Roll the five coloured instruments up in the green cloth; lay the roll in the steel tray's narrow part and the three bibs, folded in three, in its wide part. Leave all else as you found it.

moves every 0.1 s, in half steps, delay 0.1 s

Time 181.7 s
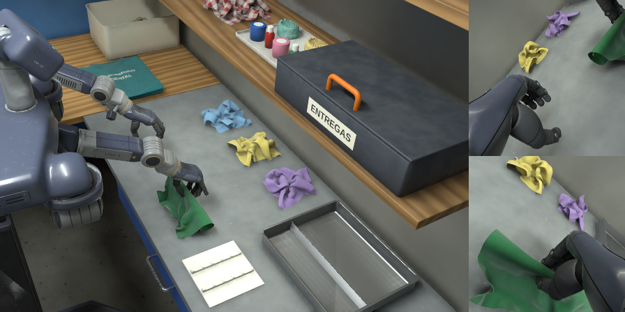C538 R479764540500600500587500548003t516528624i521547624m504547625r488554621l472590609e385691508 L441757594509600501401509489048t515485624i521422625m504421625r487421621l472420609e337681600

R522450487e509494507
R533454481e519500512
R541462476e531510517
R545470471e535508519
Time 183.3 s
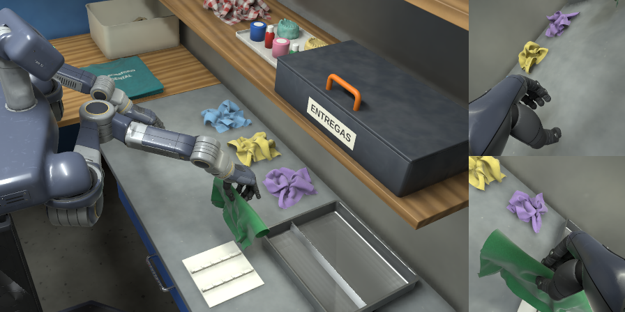C538 R518746515500600500587500550003t516528624i521547624m504547625r488554621l472590609e422689519 L441757594509600501401509489048t515485624i521422625m504421625r487421621l472420609e337681600

R551496468
R552498467
R551498465e560498492
R551498465e563496488
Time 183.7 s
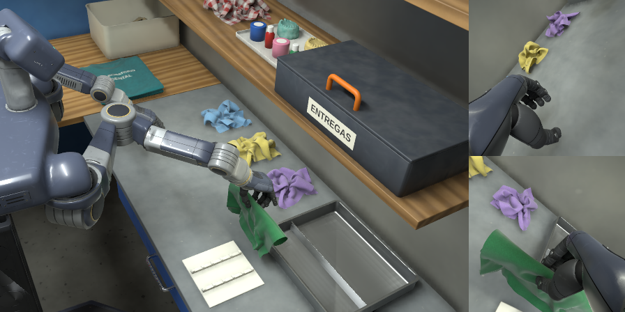C538 R532746507500600500587500550003t516528624i521547624m504547625r488554621l472590609e439689518 L441757594509600501401509489048t515485624i521422625m504421625r487421621l472420609e337681600

R551498468e559498486
R551498468e560502483
R551498468e559504481
R552498467e558498477
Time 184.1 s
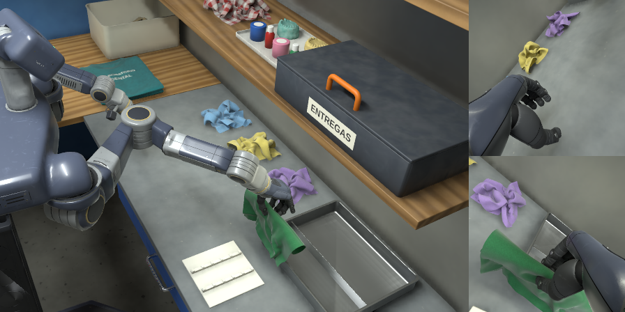C538 R543746500500600500586500550003t516528624i521547624m504547625r488554621l472590609e452689515 L441757594509600501401509489048t515485624i521422625m504421625r487421621l472420609e337681600

R553498468
R553498471
R553498471
R553498471
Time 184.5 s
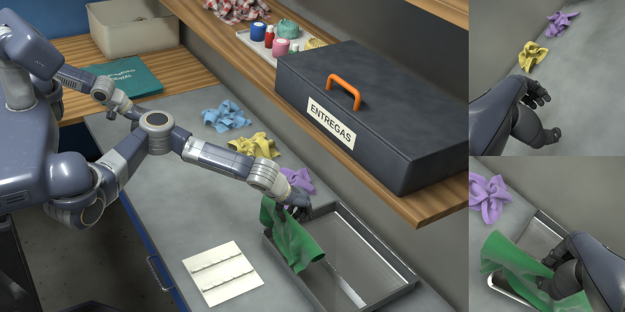C538 R554746495500600500586500550003t516528624i521547624m504547625r488554621l472590609e462689510 L441757594509600501401509489048t515485624i521422625m504421625r487421621l472420609e337681600

R554498473
R556498476
R557498478
R556500481e550498459
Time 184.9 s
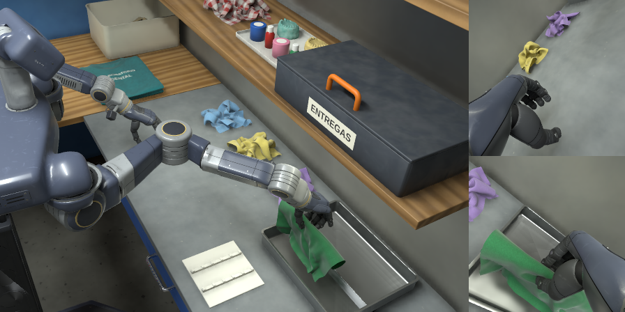C538 R567746489500600500586500550003t516528624i521547624m504547625r488554621l472590609e473691503 L441757594509600501401509489048t515485624i521422625m504421625r487421621l472420609e337681600

R556504485
R549504489
R539508491
R527506495
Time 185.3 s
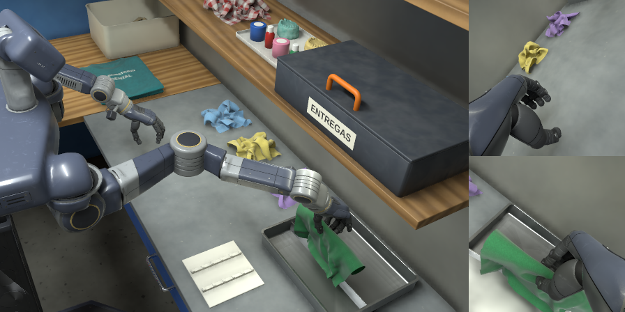C538 R578747487500600500587500550003t516528624i521547624m504547625r488554621l472590609e483692493 L441757594509600501401509489048t515485624i521422625m504421625r487421621l472420609e337681600

R517502497
R508500498
hold
hold
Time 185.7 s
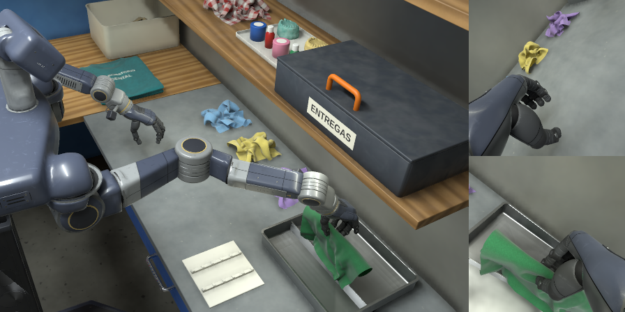C538 R582748486500600500587500550003t516528624i521547624m504547625r488554621l472590609e486693489 L441757594509600501401509489048t515485624i521422625m504421625r487421621l472420609e337681600

hold
hold
hold
hold
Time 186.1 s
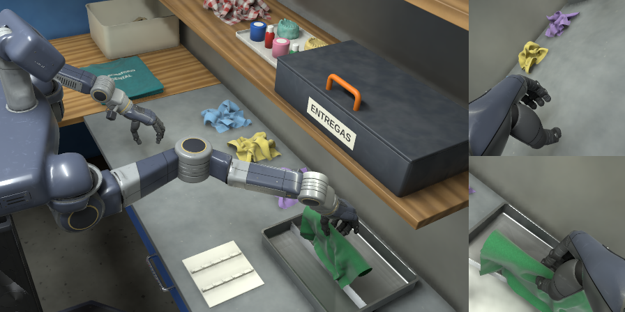C538 R582748487500600500587500550003t516528624i521547624m504547625r488554621l472590609e486693489 L441757594509600501401509489048t515485624i521422625m504421625r487421621l472420609e337681600

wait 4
R503490501502500499500
R508480502502500496500
R517476506504502491500
R525476511507502489500
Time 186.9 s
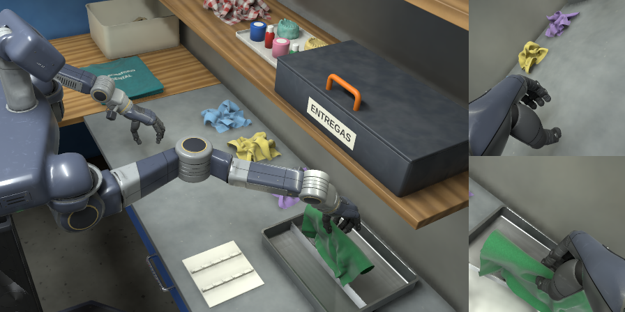C538 R584746487502600501587497550003t516528624i521547624m504547625r488554621l472590609e487692488 L441757594509600501401509489048t515485624i521422625m504421625r487421621l472420609e337681600

R530486515507502489500
R531500517506502490500
R526514512505502492500
R518524508504500495500
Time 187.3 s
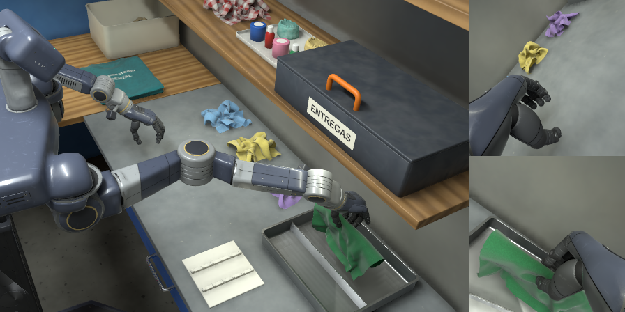C538 R591745491510599506587488548003t516528624i521547624m504547625r488554621l472590609e488693486 L441757594509600501401509489048t515485624i521422625m504421625r487421621l472420609e337681600

R508534502502500496500e506516487
R500538500e501518495
R497540499e503518494
R494538497498500501500
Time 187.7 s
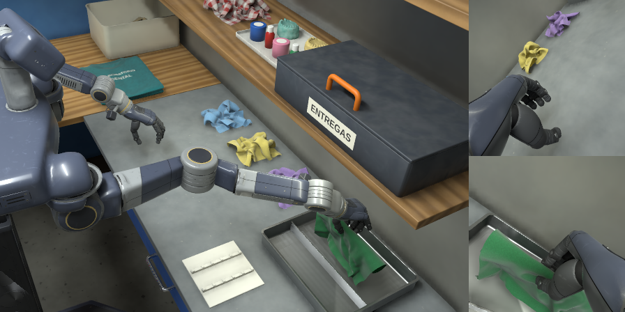C538 R593754492512599507587486548003t516528624i521547624m504547625r488554621l472590609e490697483 L441757594509600501401509489048t515485624i521422625m504421625r487421621l472420609e337681600

R484530489498500504500
R472524484497500506500
R465516481495500508500
R463508480495500508500
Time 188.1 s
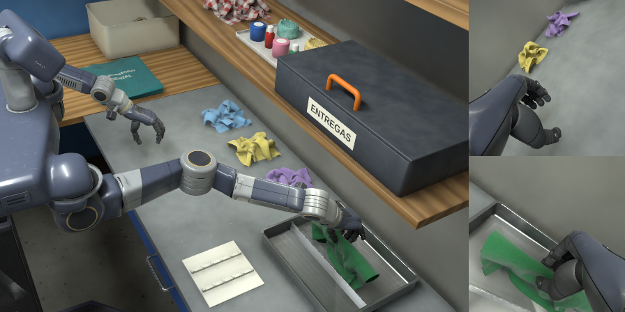C538 R589760490509600505587490548003t516528624i521547624m504547625r488554621l472590609e489699485 L441757594509600501401509489048t515485624i521422625m504421625r487421621l472420609e337681600

R464504479495500508500
R468502482496500509500
R471502482496500509500
R475500482495500508500
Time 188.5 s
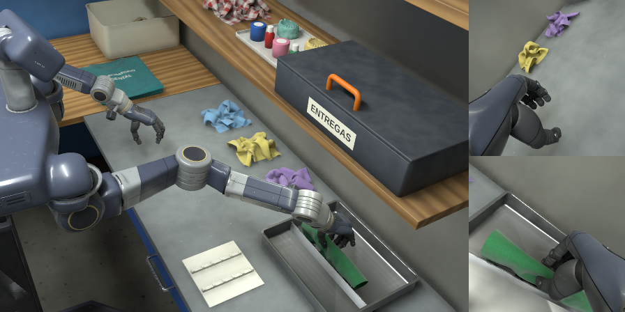C538 R582761486503600502588497548003t516528624i521547624m504547625r488554621l472590609e486700489 L441757594509600501401509489048t515485624i521422625m504421625r487421621l472420609e337681600

R485498490
hold
hold
R498498497
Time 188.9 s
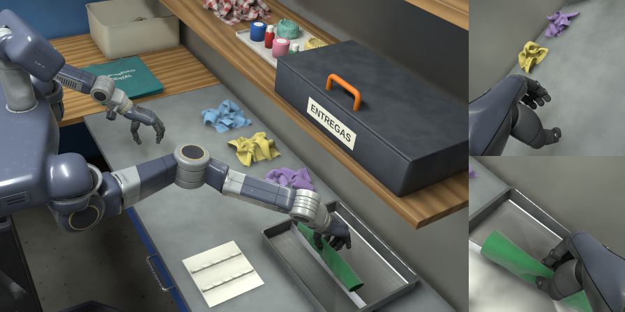C538 R579761484500600500588500548003t516528624i521547624m504547625r488554621l472590609e484700490 L441757594509600501401509489048t515485624i521422625m504421625r487421621l472420609e337681600

R498498497
hold
hold
hold
hold
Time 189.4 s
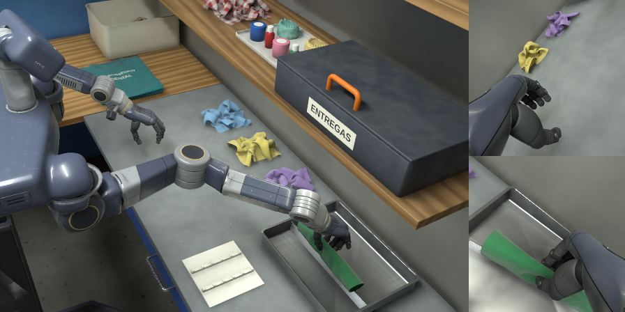C538 R579761484500600500588500548003t516528624i521547624m504547625r488554621l472590609e484700490 L441757594509600501401509489048t515485624i521422625m504421625r487421621l472420609e337681600

hold
R492498495e503494501
R487500494e499492505
R482500490
R478502487
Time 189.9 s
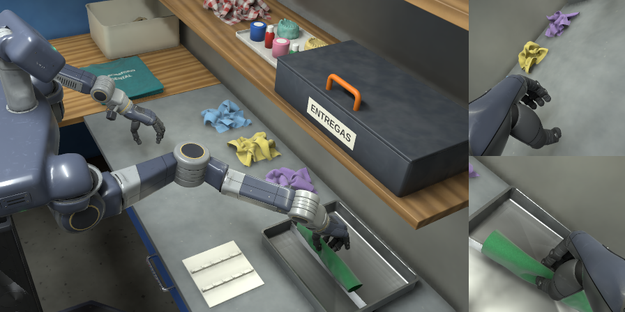C538 R577761484500600500588500548003t516528624i521547624m504547625r488554621l472590609e483698492 L441757594509600501401509489048t515485624i521422625m504421625r487421621l472420609e337681600

R479506489
R482510490
R485514490
R486518492
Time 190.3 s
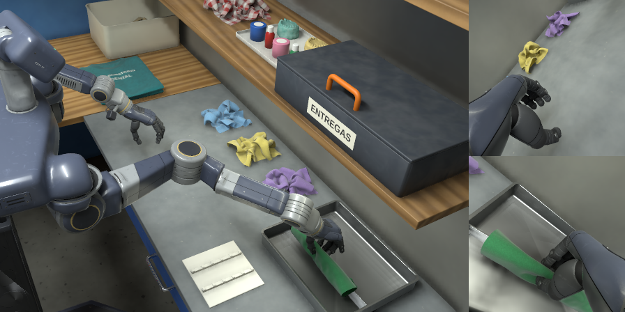C538 R573763481500600500588500548003t516528624i521547624m504547625r488554621l472590609e481699494 L441757594509600501401509489048t515485624i521422625m504421625r487421621l472420609e337681600

R489520493
R491522493
R492520495
R495516496
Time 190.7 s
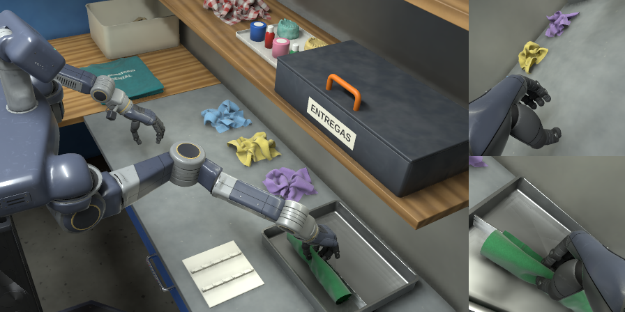C538 R571768481500600500588500548003t516528624i521547624m504547625r488554621l472590609e481702494 L441757594509600501401509489048t515485624i521422625m504421625r487421621l472420609e337681600

R496514498
R499510498
R499504498
hold
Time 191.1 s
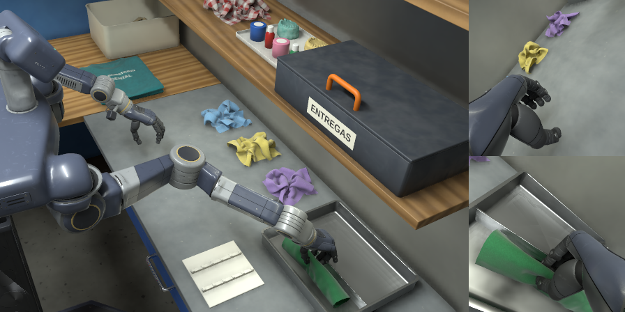C538 R571771480500600500587500548003t516528624i521547624m504547625r488554621l472590609e481704494 L441757594509600501401509489048t515485624i521422625m504421625r487421621l472420609e337681600

hold
hold
R498500497
R496502498
R496504498
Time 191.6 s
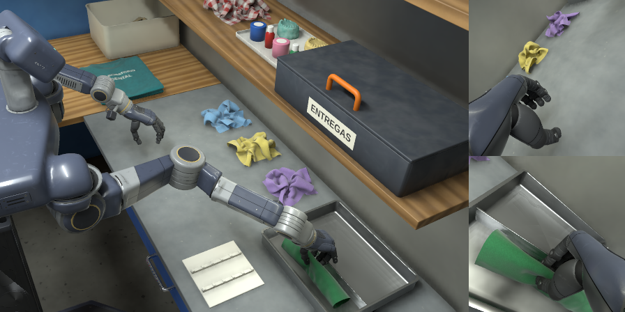C538 R571772480500600500588500548003t516528624i521547624m504547625r488554621l472590609e481704494 L441757594509600501401509489048t515485624i521422625m504421625r487421621l472420609e337681600

R496502498
hold
R499500498
R499500498
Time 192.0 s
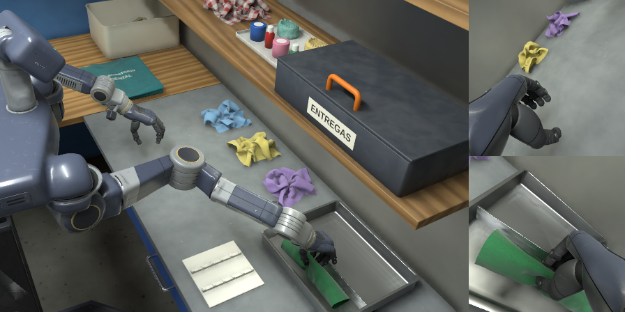C538 R570773480500600500588500548003t516528624i521547624m504547625r488554621l472590609e480704494 L441757594509600501401509489048t515485624i521422625m504421625r487421621l472420609e337681600

hold
Rl501499500
Rt501512497i499498499m500502499r500504501l501496501
R498498497t500501500i500513502m500514501r499513501l501490501
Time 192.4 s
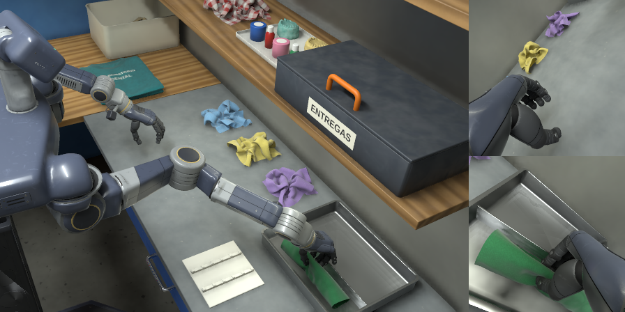C538 R570773480500600500588500548003t516528624i521547625m504547625r488554621l472589609e480704494 L441757594509600501401509489048t515485624i521422625m504421625r487421621l472420609e337681600

Rt500493501i500522501m500523501r499518501l500490500
Rt499490501i500521500r500514501l501490499
Ri500515499m500512499r500508500l500494499
Rm500511500
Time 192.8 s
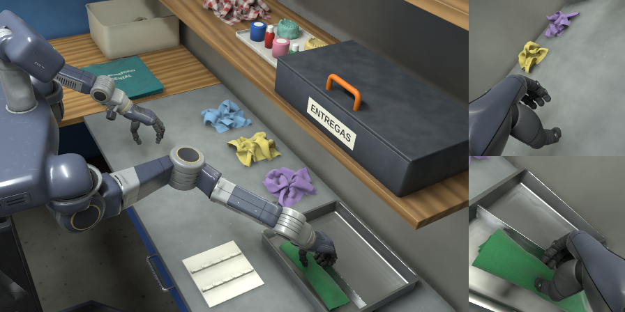C538 R570772480500600500588500548030t515522624i521570625m504565625r487572622l473576609e480704494 L440757594509600501401509489048t515485624i521422625m504421625r487421621l472420609e337681600

Rt500499500m500511500
Rm500510501
Rm500510502
Rm500510502
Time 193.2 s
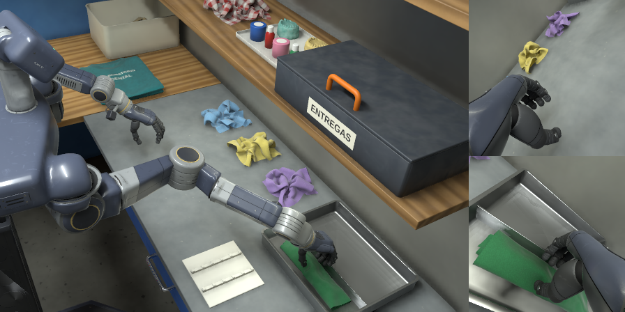C538 R570772480500600500588500548035t515521624i521572625m504569623r487573622l473575609e480704494 L440757594509600501401509489048t515485624i521422625m504421625r487421621l472420609e337681600

R498502501m500510502
Rm500510503
R498504501m500510503
hold
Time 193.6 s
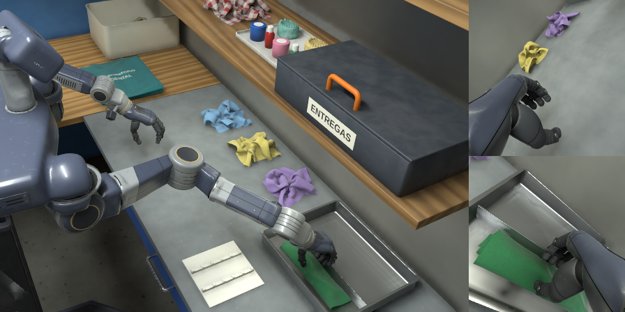C538 R570772479501600500588500548036t515521624i521572625m504572624r487573622l473575609e480704495 L440757594509600501401509489048t515485624i521422625m504421625r487421621l472420609e337681600

R498504501
hold
R498504501
Rm500508502
R498504501e503492498
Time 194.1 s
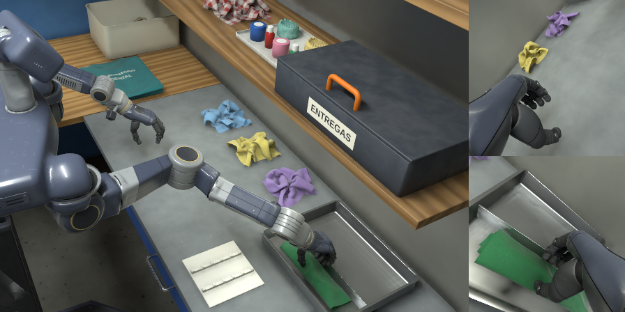C538 R569772479501600500588499548037t515521624i521572625m504573625r487573622l473575609e480704495 L440757594509600501401509489048t515485624i521422625m504421625r487421621l472420609e337681600

Re502496496
R498504501m500507502
Rm500506502
L501500497500498500500
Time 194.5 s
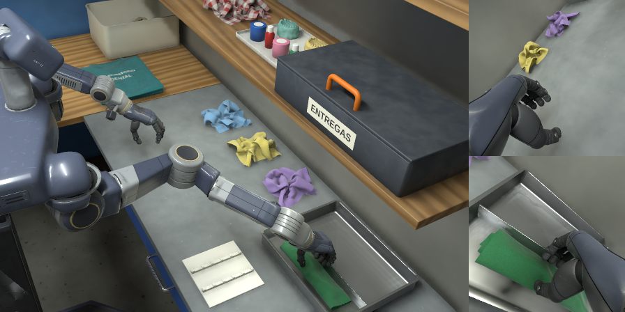C538 R569772479501600500588499548037t515521624i521572625m504574626r487573622l473575609e480703495 L440757594509600501401509489048t515485624i521422625m504421625r487421621l472420609e337681600

Rm500505501
Rm500504501
hold
R500496500
R498484501m500503500
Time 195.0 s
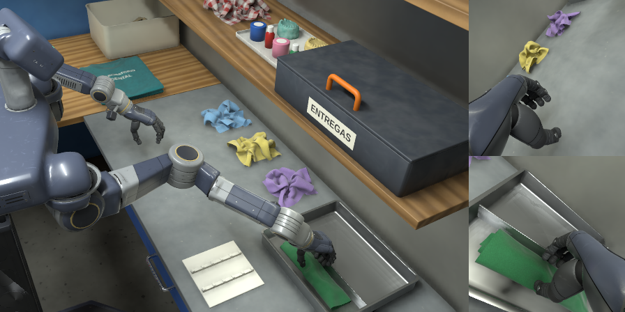C538 R569772479501600500588499548037t515521624i521572625m504574626r487573622l473575609e480703495 L441757594509600501401509489048t515485624i521422625m504421625r487421621l472420609e337682601

R498472501
R496462500m500497499
R489460502m500496499 L496498498
R485464506m500496499e492474514
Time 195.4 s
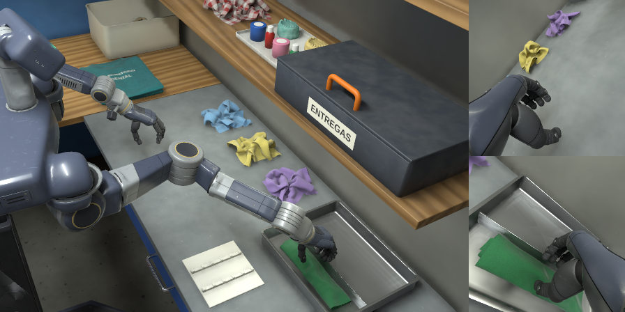C538 R569766480500600500588500548038t515521624i521572625m504577626r487573622l473575609e479701496 L441757594509600501401509489048t515485624i521422625m504421625r487421621l472420609e337681600

R487470510e491480512
R488478512e490490511
R489486509
R492490507
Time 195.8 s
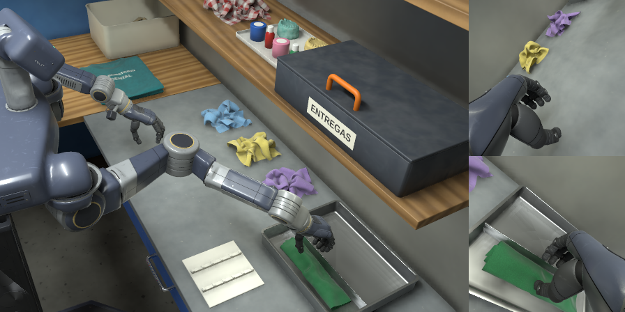C538 R566759483500600500588500548037t515521624i521572625m504573625r487573622l473575609e476696500 L440757594509600501401509489048t515485624i521422625m504421625r487421621l472420609e337682600

R497492502
hold
hold
R493498516t500499500i500501500m500501500r500501500l500501500
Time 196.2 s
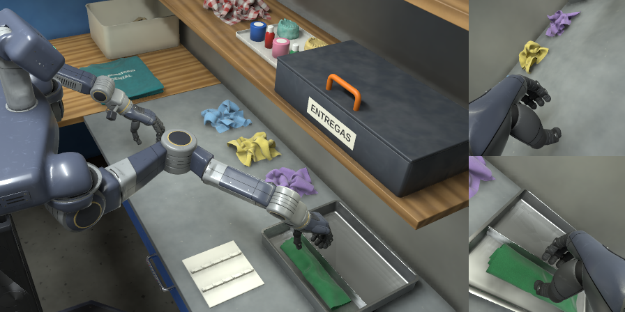C538 R565758483500600500588500548037t515521624i521572625m504573625r487573622l473575609e476696500 L441757594509600501401509489048t515485624i521422625m504421625r487421621l472420609e337681600

R486496536500502500500
R482496555500506500500
R480496568500506500500e462498530
R478496573500506500500e461498528
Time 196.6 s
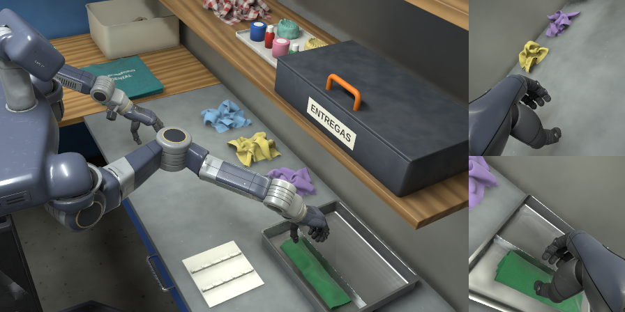C538 R563758493500600500589500546038t515520624i521573625m504574625r487574622l473575609e469696506 L441757594509600501401509489048t515485624i521422625m504421625r487421621l472420609e337682600

R479496575500508500500e461500525
R481496574500508500500e464502521
R482498576502506499500e465504519
R484498575502506499500
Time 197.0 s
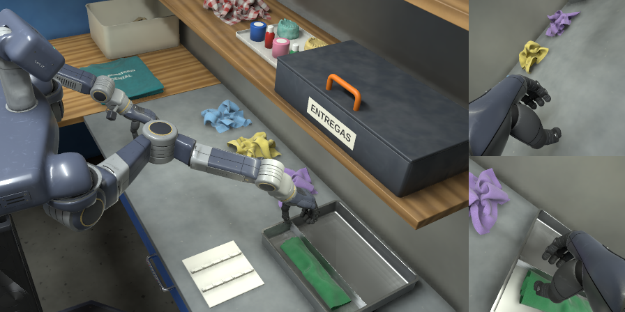C538 R559757508500600500591500542038t515520624i521573625m504574625r487574622l473576609e462696510 L440757594509600501401509489048t515485624i521422625m504421625r487421621l472420609e337681600

R484500575500506500500
R488508574500508500500
R490516573500508500500
R491524571502508499500e493522500
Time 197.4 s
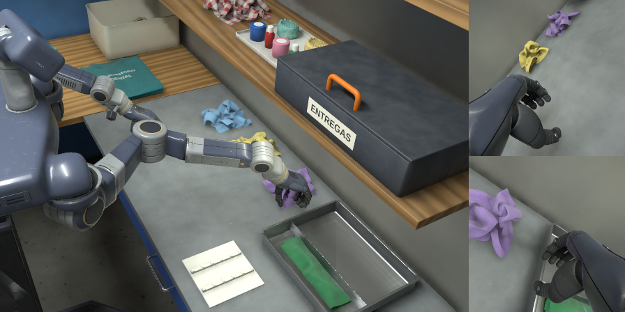C538 R556758526500600500593500537038t515520624i521573625m504574625r487574622l473576609e456699513 L440757594509600501401509489048t515485624i521422625m504421625r487421621l472420609e337681600

R492534565502506499500e500522496
R494548552502504499500e507530491
R496558537
R498556520502502499500
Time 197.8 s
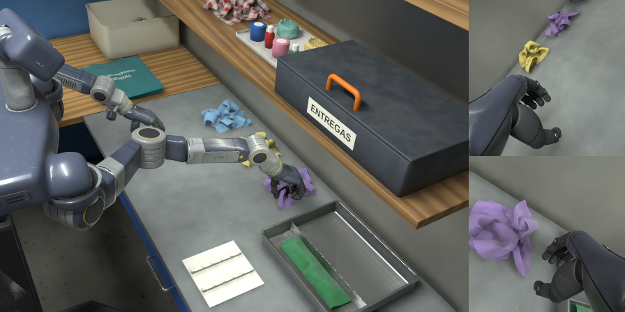C538 R554766540500600500595500532038t515520624i521573625m504574625r487574622l473576609e455705512 L440757594509600501401509489048t515485624i521422625m504421625r487421621l472420609e337682600

R499548505
R499536498
R498522497
R498508497500500500500
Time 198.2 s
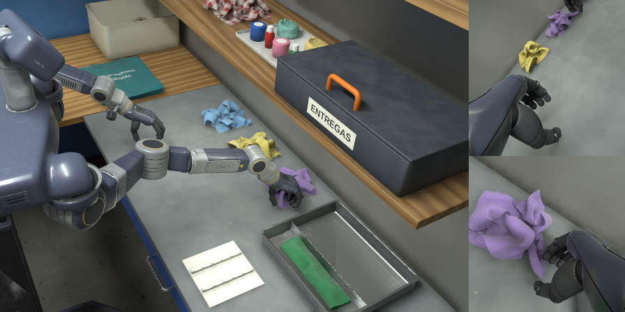C538 R554777544501600500595499532038t515520624i521573625m504574625r487574622l473576609e457711510 L441757594509600501401509489048t515485624i521422625m504421625r487421621l472420609e337681600

R498502497
hold
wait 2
R499500498
R499502498
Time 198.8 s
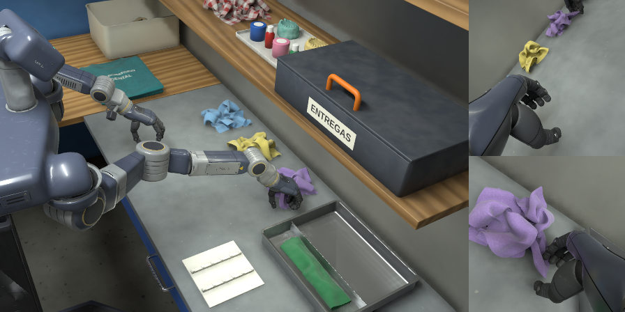C538 R554779543501600500595499532038t515520624i521573625m504574625r487574622l473576609e457712509 L441757594509600501401509489048t515485624i521422625m504421625r487421621l472420609e337681600

R498504497
R500506496
R500506496
hold
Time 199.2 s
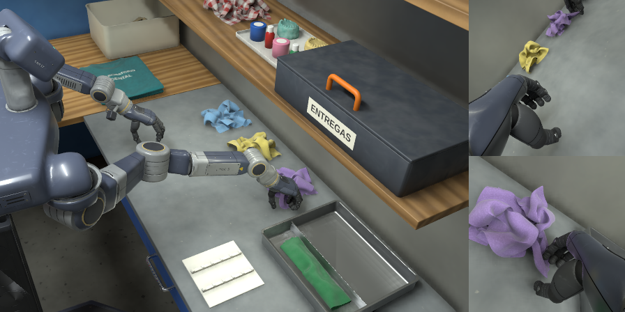C538 R554779544501600500595499532038t515520624i521573625m504573625r487574622l473576609e457713509 L440757594509600501401509489048t515485624i521422625m504421625r487421621l472420609e337681600

Rt501501500
hold
R498506497
Ri500500501
Rt501504500i500497500m500496500r500496500l500496500
Rt500505500i500496500m500495500r500495500l500495500
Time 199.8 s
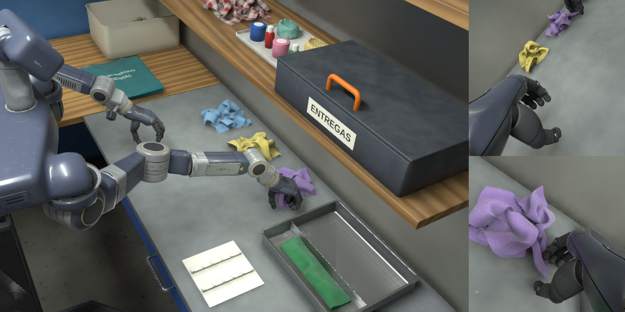C538 R554779544501600500595499532038t515520624i521573625m504573625r487574622l473575609e457713509 L440757594509600501401509489048t515485624i521422625m504421625r487421621l472420609e337682600

Rt500505500i500495500m500495500r500495500l500495500
Rt500505500i500495500m500495500r500495500l500495500
R500504496t500506500i500494500m500495500r500495500l500495500
Rt500505500i500493500m500495500r500495500l500495500
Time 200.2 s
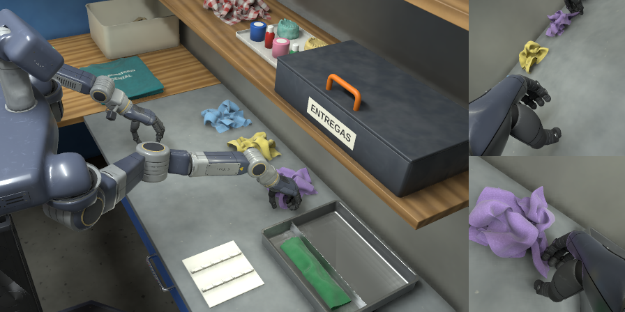C538 R554779544501600500595499532032t515522625i521571626m504568625r487568622l472570609e457713509 L440757594509600501401509489048t515485624i521422625m504421625r487421621l472420609e337682600

Rt500506500m500495500r500495500l500495500
Rt500506500i500497499m500495500r500495500l500495500
Rt500505500m500495500r500495500l500495500
Rt500505500m500495500r500495500l500495500
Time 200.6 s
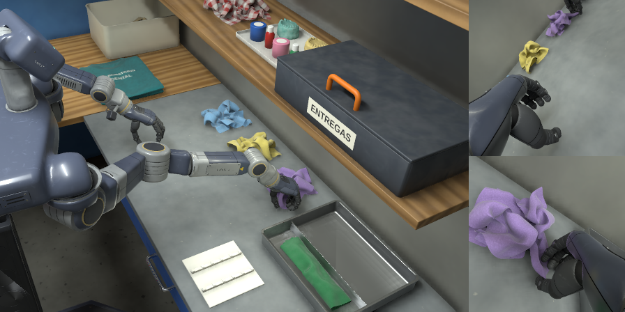C538 R555779544501600501595499532021t515529625i521569626m504561625r487561622l472563609e457713509 L441757594509600501401509489048t515485624i521422625m504421625r487421621l472420609e337681600

Rt500506500m500495500r500495500l500495500
Rt500506499m500499499r500494500l500495500
Rt500507499m500499499r500494500l500495500
Rt500507499r500494500l500495500
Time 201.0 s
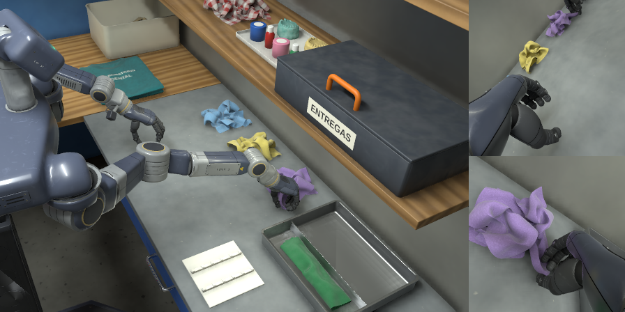C538 R555779544501600500595499532016t515533625i521567625m504560626r487556622l472557609e457712509 L440757594509600501401509489048t515485624i521422625m504421625r487421621l472420609e337681600

R498506497r500494500l501495500
R498506497t500506500r500495500l501495500
Rt500507499
Rt500507499
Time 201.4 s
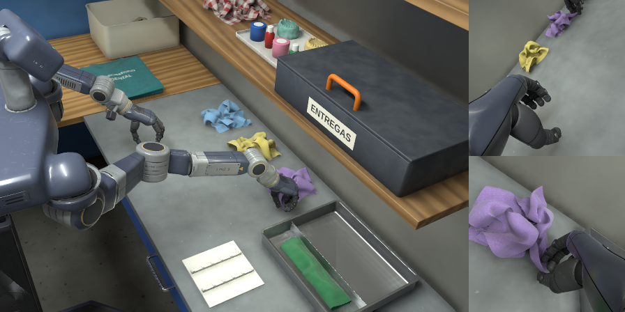C538 R554779543501600500595499532012t515536625i521567625m504560625r487548622l472551609e457713509 L440757594509600501401509489048t515485624i521422625m504421625r487421621l472420609e337681600

Rt500509499
hold
Rt500509499
R502506496t501510497i500497500m500498500r500511500l499507500
